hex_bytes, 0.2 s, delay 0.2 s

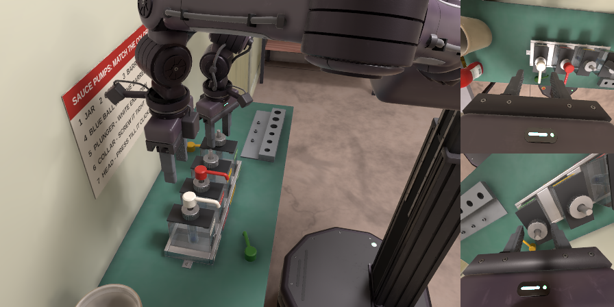R -29 564 760, 0 100 0, -61 0 -79, 51. L -98 441 506, 0 100 0, 22 0 98, 51. Base. Camera 1434, 0 63 77, 100 0 0

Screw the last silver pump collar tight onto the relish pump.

800800800800800800B6E800800800800800800894800800800
